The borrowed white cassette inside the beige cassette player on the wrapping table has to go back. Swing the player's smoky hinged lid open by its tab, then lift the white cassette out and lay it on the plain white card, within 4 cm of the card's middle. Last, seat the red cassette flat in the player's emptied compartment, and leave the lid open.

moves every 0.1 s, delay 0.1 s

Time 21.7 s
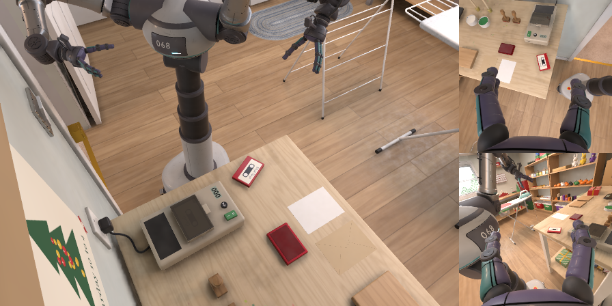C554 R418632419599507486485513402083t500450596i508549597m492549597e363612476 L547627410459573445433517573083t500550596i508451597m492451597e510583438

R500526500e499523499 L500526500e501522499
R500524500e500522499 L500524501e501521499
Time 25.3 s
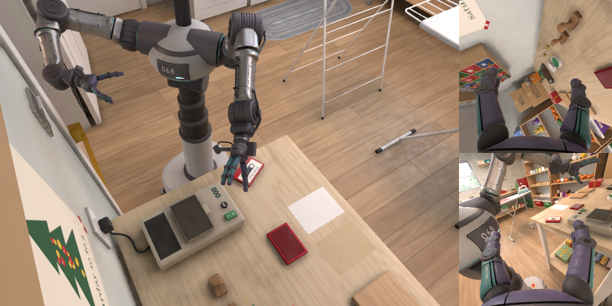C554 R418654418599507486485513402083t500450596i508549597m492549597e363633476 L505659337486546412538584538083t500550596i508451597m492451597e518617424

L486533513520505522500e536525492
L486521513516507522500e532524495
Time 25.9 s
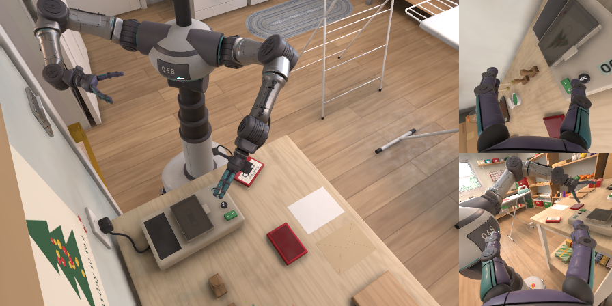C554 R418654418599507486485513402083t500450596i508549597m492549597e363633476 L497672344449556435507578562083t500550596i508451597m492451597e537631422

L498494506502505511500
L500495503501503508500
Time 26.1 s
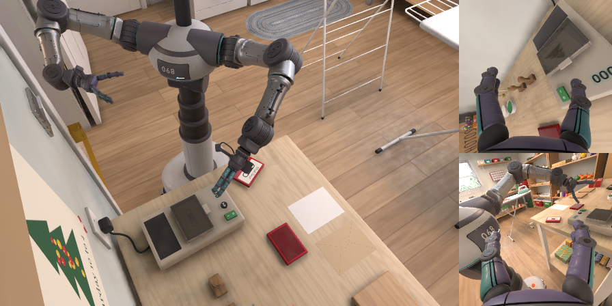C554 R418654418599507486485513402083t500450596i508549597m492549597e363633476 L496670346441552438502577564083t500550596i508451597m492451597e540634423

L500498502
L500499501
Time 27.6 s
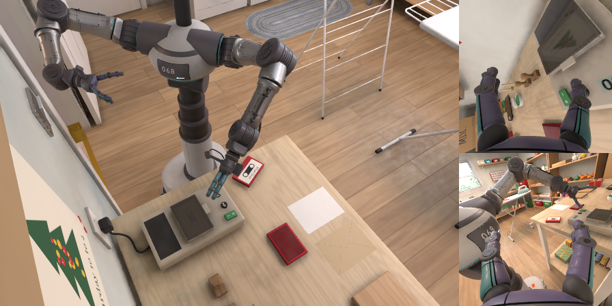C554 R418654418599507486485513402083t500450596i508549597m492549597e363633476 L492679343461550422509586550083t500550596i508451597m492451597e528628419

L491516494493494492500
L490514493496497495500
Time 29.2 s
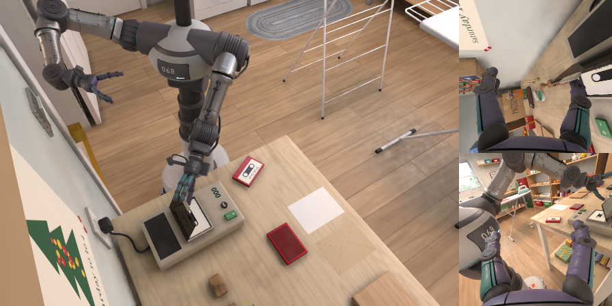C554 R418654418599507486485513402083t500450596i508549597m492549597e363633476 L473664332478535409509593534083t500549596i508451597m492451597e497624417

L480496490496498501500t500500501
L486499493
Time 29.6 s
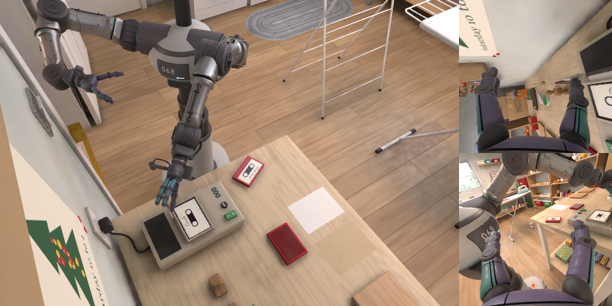C554 R418654418599507486485513402083t500450596i508549597m492549597e363633476 L465663328479532407507595531083t500549597i508451597m492451597e490628417

L517509515520498504500i500505500m500505500
L518512516523497508500t500497499i500504500m500504500
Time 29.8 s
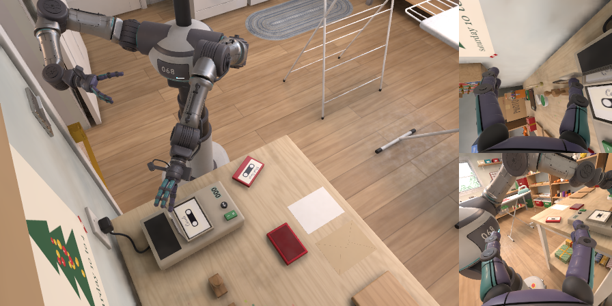C554 R418654418599507486485513402083t500450596i508549597m492549597e363633476 L467664330479540411505591540080t500546597i508454597m492454597e491625418

L515514512522496513500t500497500i500504500m500504500
R500500500 L513515509521496516500t500496500i500504500m500504500
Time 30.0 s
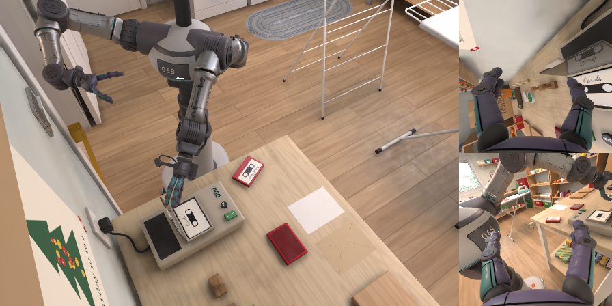C554 R418654419599507486485513402083t500450596i508549597m492549597e363633476 L471667334477553418497583555076t500545596i508457597m492457597e493623418

L511515508521495517500
L511515508521495517500t500492501i500507501m500507501
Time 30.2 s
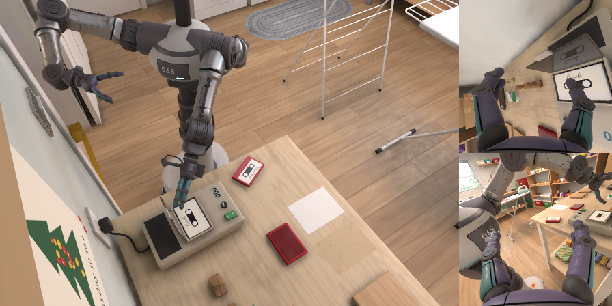C554 R418654418599507486485513402083t500450596i508549597m492549597e363633476 L473671335472562426484573567071t500542596i508459597m492459597e496624417

L510515508520495517500t500501500i500501500m500501500
L511516508520495517500t500499500i500502500m500502500
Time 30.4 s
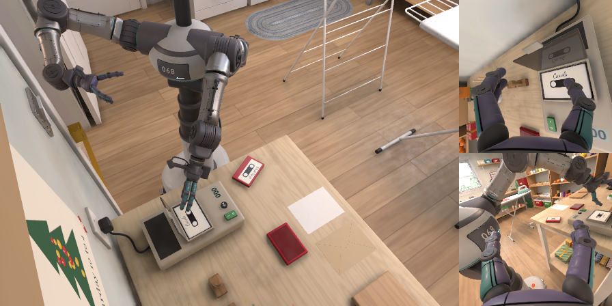C554 R418654419599507486485513402083t500450596i508549597m492549597e363633476 L475674337466569435473559576065t500539597i508462597m492462597e500625416

L511515508520495517500t500502499i500498499m500498499
L509513507517496514500
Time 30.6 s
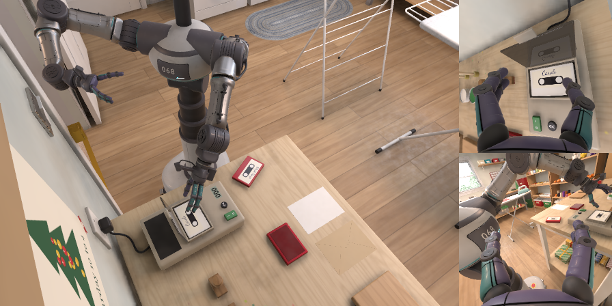C554 R418654419599507486485513402083t500450596i508549597m492549597e363633476 L478678339459573445463542583066t500540597i508462597m492462597e503628414

L507511505514497511500
L504506503508498507500
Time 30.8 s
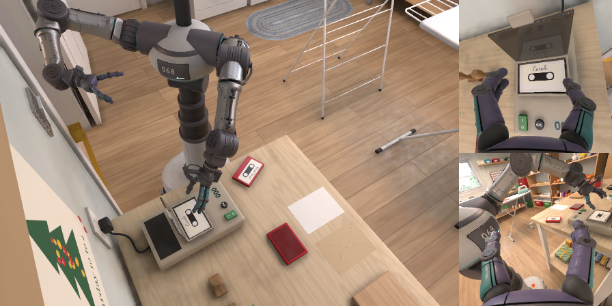C554 R418654419599507486485513402083t500450596i508549597m492549597e363633476 L479681341453574452457528586068t500540596i508461597m492461597e505630413

hold
hold
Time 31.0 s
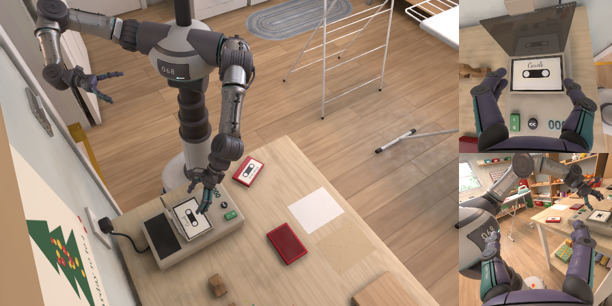C554 R418654418599507486485513402083t500450596i508549597m492549597e363633476 L480682341451574455455522586068t500540596i508461597m492461597e506630413

hold
hold
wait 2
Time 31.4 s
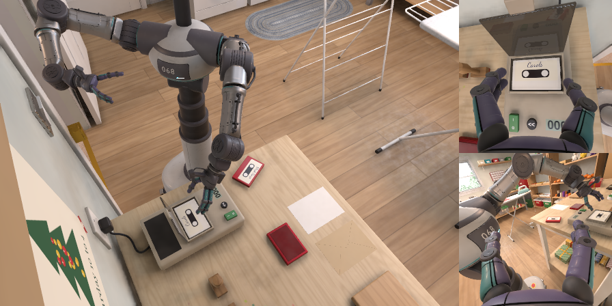C554 R418654419599507486485513402083t500450596i508549597m492549597e363633476 L480682341451574455455523586068t500540596i508461597m492461597e506630413

L495509496499501503500
L491519492498502507500
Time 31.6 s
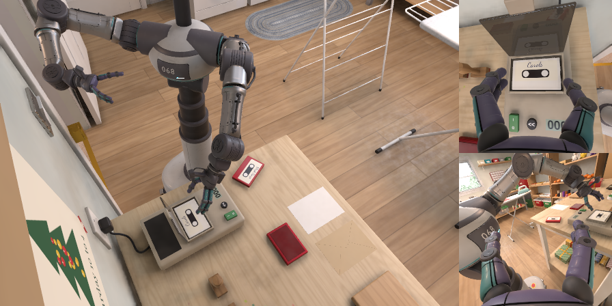C554 R418654419599507486485513402083t500450596i508549597m492549597e363633476 L479683341449573455455522587068t500540596i508461597m492461597e506632412

L491521492498502507500
L492518494498501506500
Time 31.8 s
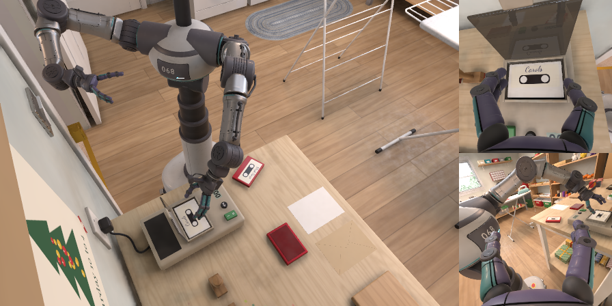C554 R418654418599507486485514402083t500450596i508549597m492549597e363633476 L477688339444570455455521587068t500540596i508461597m492461597e507637409

L495513497
L498509499499500502500
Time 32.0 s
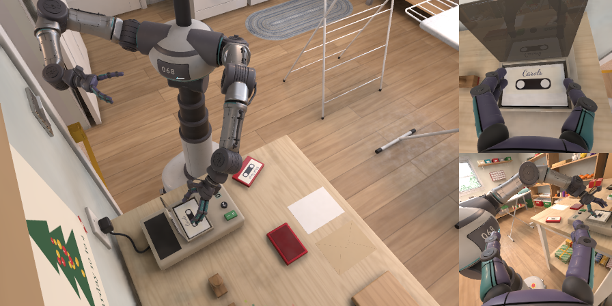C554 R418654419599507486485513402083t500450596i508549597m492549597e363633476 L476691338442567454455521587068t500540596i508461597m492461597e508640408

L499506501
L499504501
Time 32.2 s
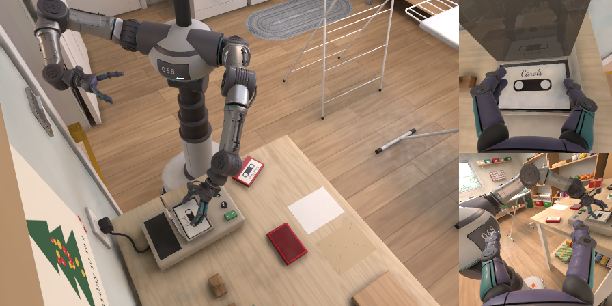C554 R418654419599507486485513402083t500450596i508549597m492549597e363633476 L475693338442567454455521587068t500540596i508461597m492461597e508641408

L500502501
L500502500
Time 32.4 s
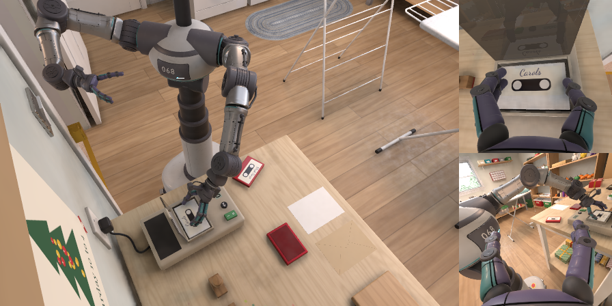C554 R418654418599507486485513402083t500450596i508549597m492549597e363633476 L475693338442567454455521587067t500539596i508461597m492461597e508642408

L500502500t500502500
L501501499
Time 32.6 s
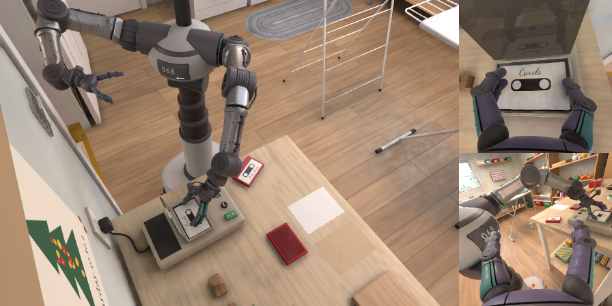C554 R418654419599507486485513402083t500450596i508549597m492549597e363633476 L475693338442567454455521587067t500539596i508461597m492461597e508642408

L501501498t500503500
L501501498
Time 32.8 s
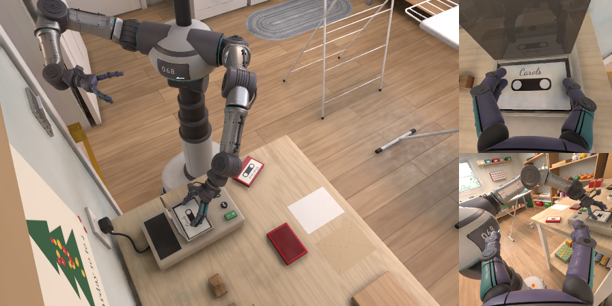C554 R418654419599507486485513402083t500450596i508549597m492549597e363633476 L476693337442567454455521587068t500541596i508461597m492461597e508642408

L502501498
L502501498
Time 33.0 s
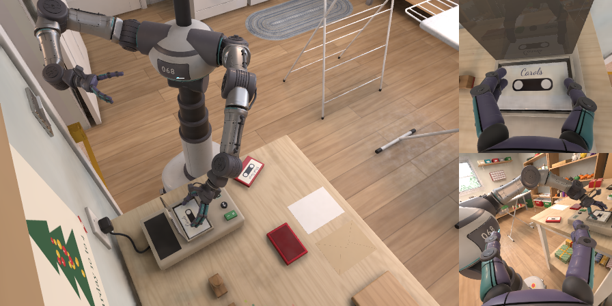C554 R418654419599507486485513402083t500450596i508549597m492549597e363633476 L476693337441567454455521587070t500542596i508461597m492461597e508643408

L502501498
L502500497t500498500
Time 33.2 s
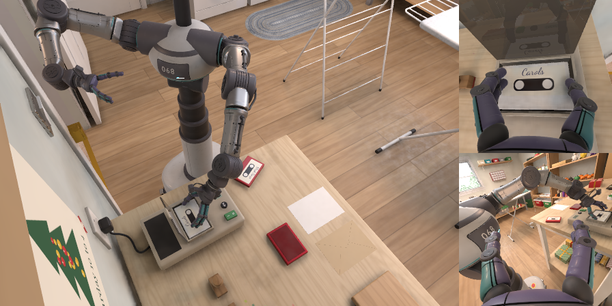C554 R418654419599507486485513402083t500450596i508549597m492549597e363633476 L476693337441567454455520587071t500543596i508461597m492461597e508643408

L501499498
L500498499t500496500
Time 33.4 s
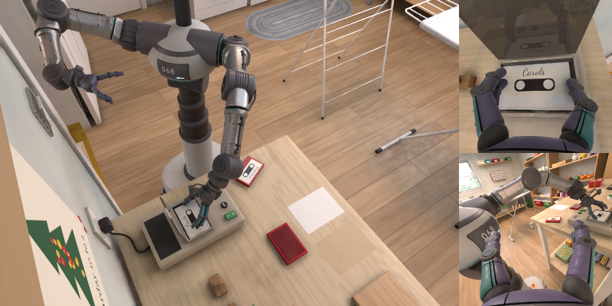C554 R418654419599507486485513402083t500450596i508549597m492549597e363633476 L476693336442567454455520587071t500543595i508461597m492461597e508644407

L500496500
L500494500t500496501
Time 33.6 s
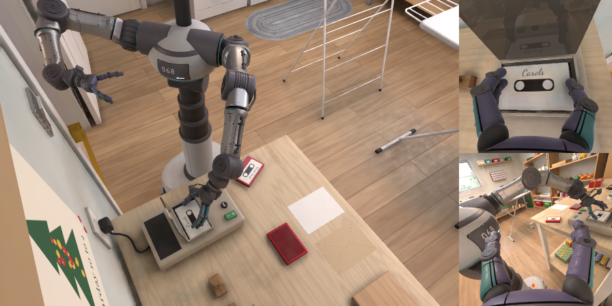C554 R418654419599507486485513402083t500450596i508549597m492549597e363633476 L476693336442567454455521587071t500543595i508461597m492461597e508643408

L501491500498500499500t500495501
L501489499497500498500
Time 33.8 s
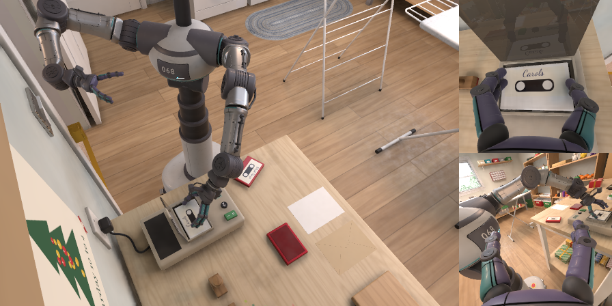C554 R418654419599507486485513402083t500450596i508549597m492549597e363633476 L476691336442567453455522587071t500543595i508461597m492461597e508642408

L502486498
L502484496498500499500t500494501
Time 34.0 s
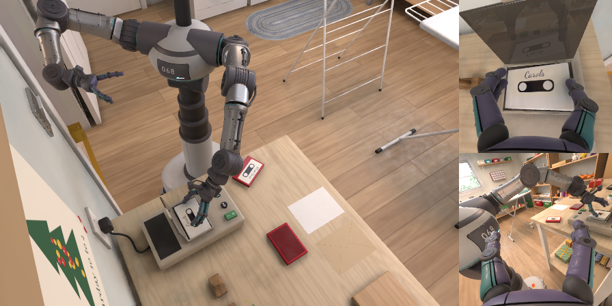C554 R418654419599507486485513402083t500450596i508549597m492549597e363633476 L476688336443566452455524586071t500543595i508461597m492461597e507640408

L503482495497500499500t500493501
L504482494495501499500t500492502
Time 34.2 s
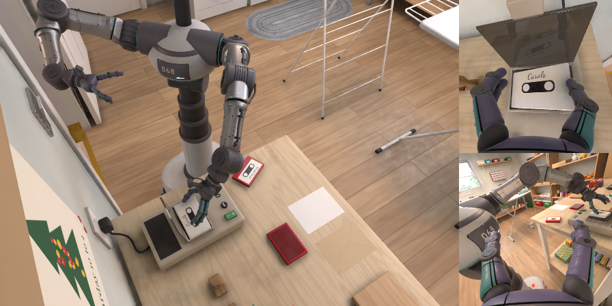C554 R418654419599507486485513402083t500450596i508549597m492549597e363633476 L477684335443566451456526586071t500543595i508461597m492461597e507639409

R500500500 L505482493493501499500
L506482491491500498500t500491502e499494502
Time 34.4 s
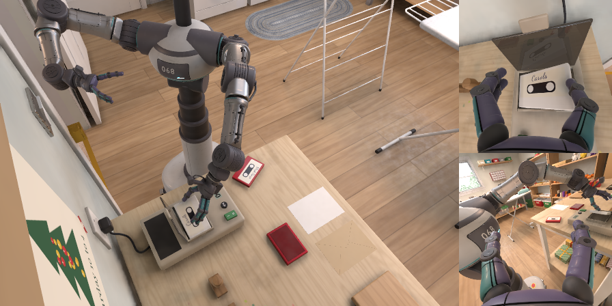C554 R418654419599507486485513402083t500450596i508549597m492549597e363633476 L478680334443564448457530585071t500544595i508461597m492461597e508638409

L506484490491500497500
L507485489491501497500t500489501
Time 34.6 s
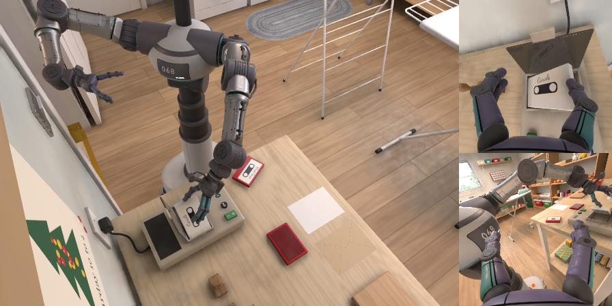C554 R418654419599507486485513402083t500450596i508549597m492549597e363633476 L479676332444562444457536583072t500544596i508461597m492461597e507636410

L507488489491501497500
L507490489491500497500t500489501
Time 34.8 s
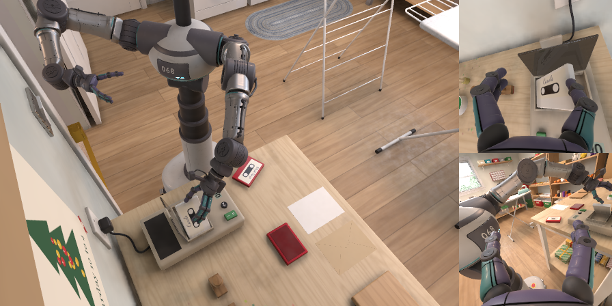C554 R418654419599507486485513402083t500450596i508549597m492549597e363633476 L480673330445559441459542581070t500542596i508461597m492461597e508637410

L507493489492500498500t500489501
L506496491493501498500
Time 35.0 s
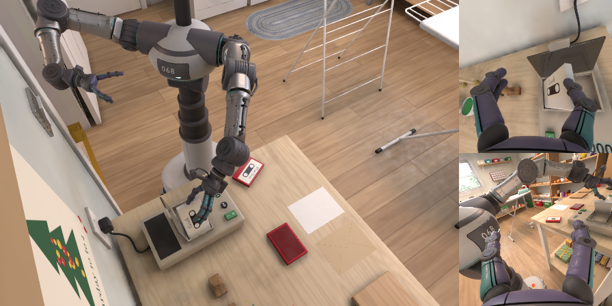C554 R418654419599507486485513402083t500450596i508549597m492549597e363633476 L481670328445556438459547579065t500538596i508461597m492461597e508637409

L502500495t500494501
L498502501499500500500t500499501
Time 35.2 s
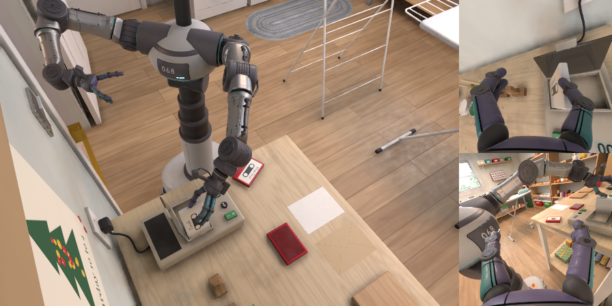C554 R418654419599507486485513402083t500450596i508549597m492549597e363633476 L482670327445555437460550577059t500531596i508461597m492461597e509638409

L495502506501499500500t500503501
L493502510500499498500t500505501
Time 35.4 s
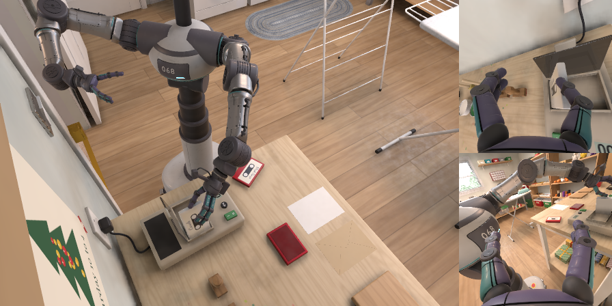C554 R418654419599507486485513402083t500450596i508549597m492549597e363633476 L481670329446555437460549578060t500532597i508461597m492461597e509636410

L493499513499499496500t500506500
L494497512498499495500t500505499
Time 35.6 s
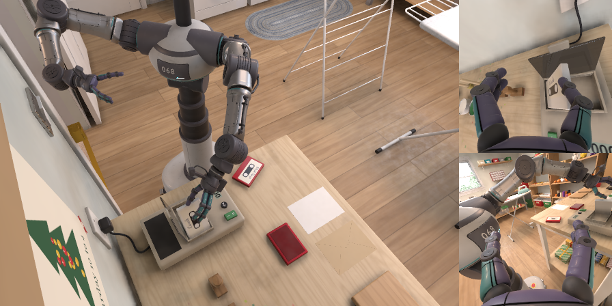C554 R418654418599507486485513402083t500450596i508549597m492549597e363633476 L480671330447556437460550577063t500535597i508461597m492461597e509634411

L497497507494502490500t500508499i500496500m500496500
L500499502489506485500t500510499i500493500m500493500
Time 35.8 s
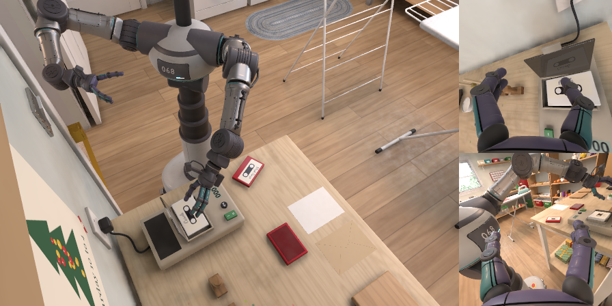C554 R418654419599507486485513402083t500450596i508549597m492549597e363633476 L479670333451558435465556575068t500539597i508460597m492460597e508629413

L503500500486508483500t500509499i500493500m500493500
L504500498486509483500
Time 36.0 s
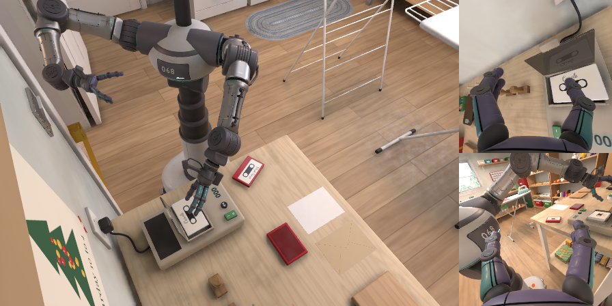C554 R418654419599507486485513402083t500450596i508549597m492549597e363633476 L479670333455557431477567571080t500546596i508455597m492455597e509628414

L503504495485509483500m500498500
L503508492484508484500t500501500
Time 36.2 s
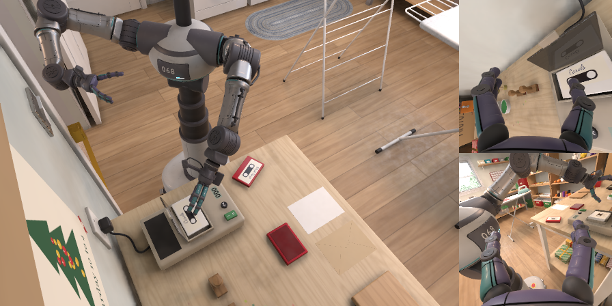C554 R418654419599507486485513402083t500450596i508549597m492549597e363633476 L480670332457555428491576564083t500548596i508453597m492453597e510628414

L503512489483508486500
L503514487483508487500
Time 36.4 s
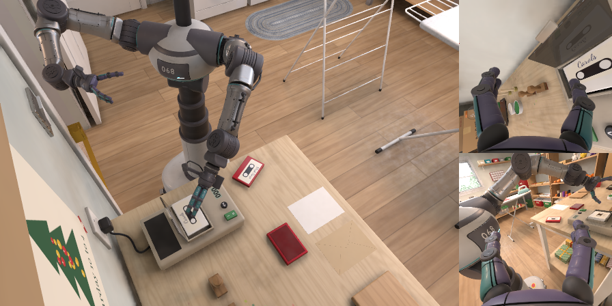C554 R418654419599507486485513402083t500450596i508549597m492549597e363633476 L481673329459551424504584554083t500548596i508453597m492453597e513632412

L503513487485506489500
L503510490488504492500
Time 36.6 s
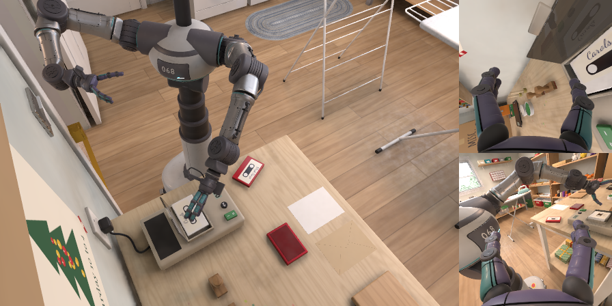C554 R418654419599507486485513402083t500450596i508549597m492549597e363633476 L482676326459546421514589544083t500548596i508453597m492453597e515637410

L502506494493503495500
hold
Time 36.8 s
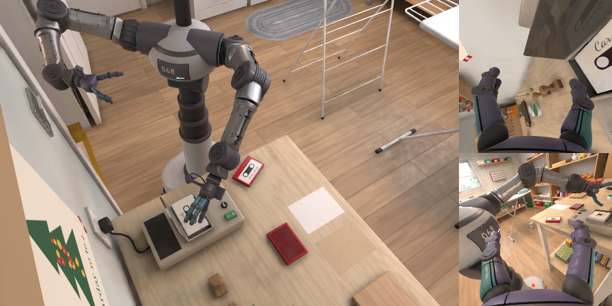C554 R418654419599507486485513402083t500450596i508549597m492549597e363633476 L482677325460543419519590538083t500548596i508453597m492453597e517641409

hold
hold
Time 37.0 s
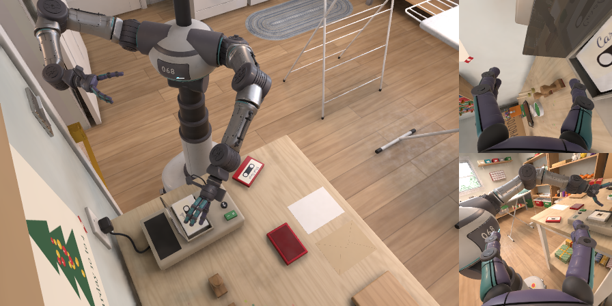C554 R418654419599507486485513402083t500450596i508549597m492549597e363633476 L482677325459543419519590538083t500548596i508453597m492453597e517641409

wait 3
L497505497t500501500i500499500m500499500
L495510493
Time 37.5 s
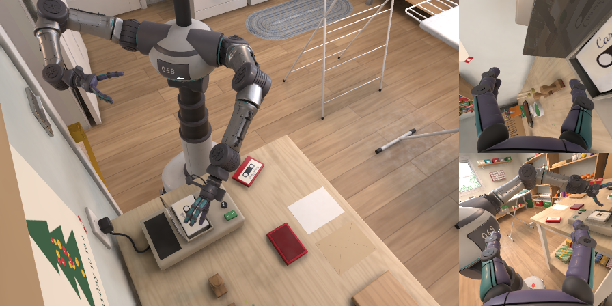C554 R418654419599507486485513402083t500450596i508549597m492549597e363633476 L482678325459543419519590538083t500548596i508453597m492452597e516642409

L495511492
L496509493
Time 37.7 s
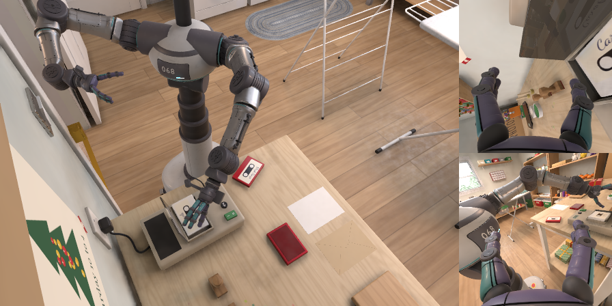C554 R418654419599507486485513402083t500450596i508549597m492549597e363633476 L481680323459543419519590538083t500549596i508452596m492452596e513645408

L497509496
L499509499
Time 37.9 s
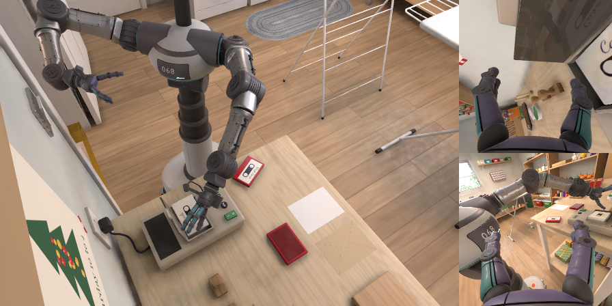C554 R418654419599507486485513402083t500450596i508549597m492549597e363633476 L480682321459543419519590538083t500549596i508452596m492451596e512648407

L500508501
L500505501
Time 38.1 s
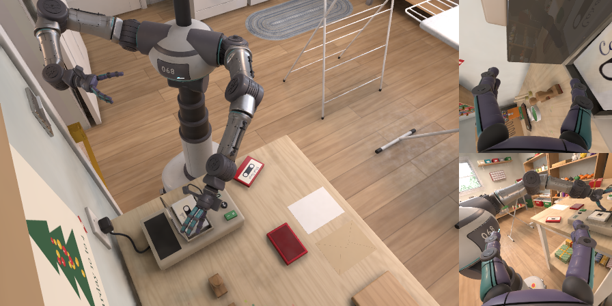C554 R418654419599507486485513402083t500450596i508549597m492549597e363633476 L480684321459543419519590538083t500549596i508452596m492451596e512649407

L498502504
L497501506
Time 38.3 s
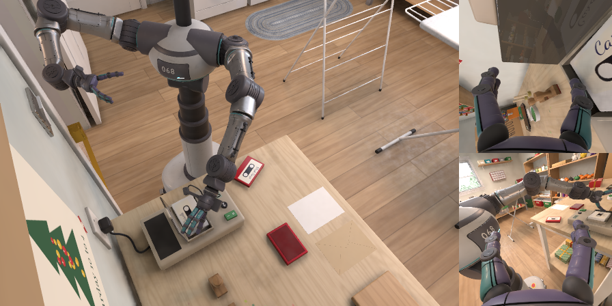C554 R418654419599507486485513402083t500450596i508549597m492549597e363633476 L480685322459543419519590538083t500549596i508452596m492451596e513649407

L499501502
L502501497
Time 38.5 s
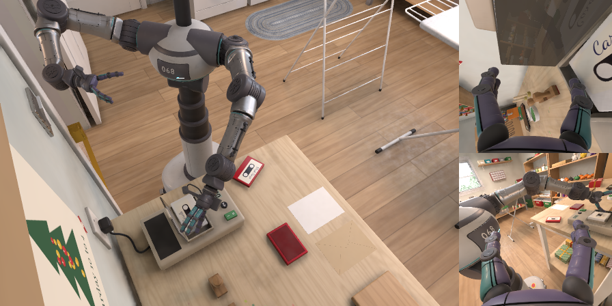C554 R418654419599507486485513402083t500450596i508549597m492549597e363633476 L479685323459543419519590538083t500548597i508452596m492451596e513649407

L501501497
L500501501
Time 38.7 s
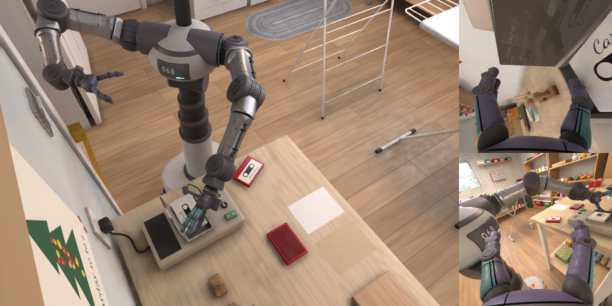C554 R418654419599507486485513402083t500450596i508549597m492549597e363633476 L479686322459543419519590538083t500549596i508452596m492451596e513649407

L498501505
L496500508
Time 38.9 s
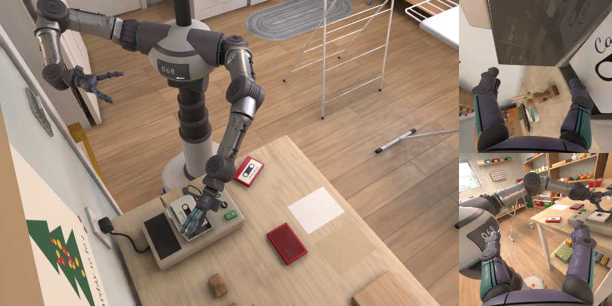C554 R418654419599507486485513402083t500450596i508549597m492549597e363633476 L479686322459543419519590538083t500549596i508452596m492451596e514649407

L494500510
L494500510
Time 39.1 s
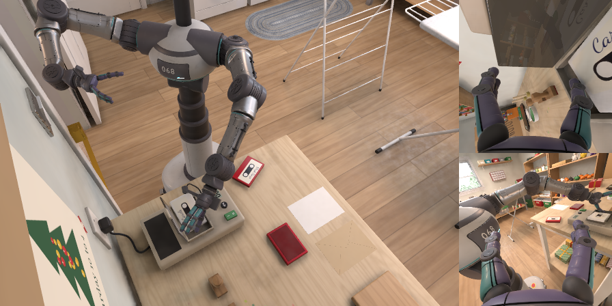C554 R418654419599507486485513402083t500450596i508549597m492549597e363633476 L478686324459543419519590538083t500548596i508452596m492451596e515647407

L495500509
L495499509500500501500
